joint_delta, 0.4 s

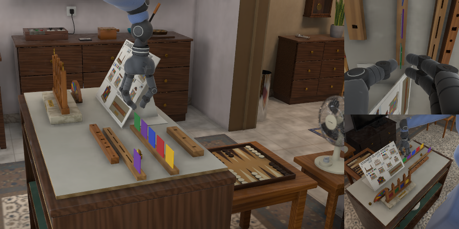R joints 115 42 -128 97 -69 17 -39, 791 -354 129, -4 0 -100, -100 -1 4, 15, tips 0 -19 176, 15 18 178, -15 18 178. Torso joints 687. Base. Camera 349 -1748 610, 36 87 -34, 93 -37 4

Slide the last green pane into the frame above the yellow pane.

R490501505500501490501501t500500500i500500500m500500500 T499 B500500500
